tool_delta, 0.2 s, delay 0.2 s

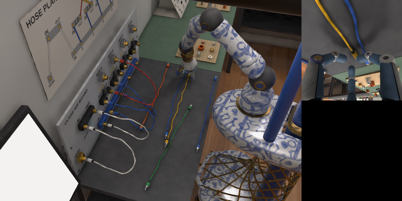R 215 1204 1351, 18 96 23, -27 -17 95, 26, tips 0 -21 132, 18 11 132, -18 10 132. Base. Camera 2029, -1 72 69, 100 1 0

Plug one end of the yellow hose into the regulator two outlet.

R504502510502498508500i500500500m499500500 B500500500
